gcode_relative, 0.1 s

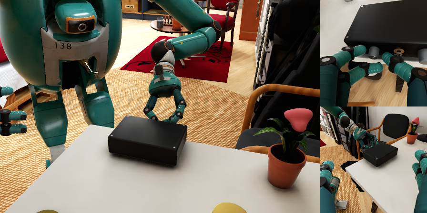R 469 -213 166, -4 99 -16, 100 5 2, 126, tips 0 -75 146, 12 74 147, -12 74 147. L 456 124 34, 76 -38 -53, -57 -78 -26, 11, tips 0 22 146, 12 -20 146, -12 8 133. Camera 988 -209 400, -77 45 -46, 49 87 2

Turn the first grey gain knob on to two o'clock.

T2 G91 G1 X0.0 Y0.0 Z0.0 A0.0 B0.0 C0.0 S3.6
T2 M100 (thumb) 0.0 -9.0 0.0
T2 M100 (index) 0.0 8.1 1.2
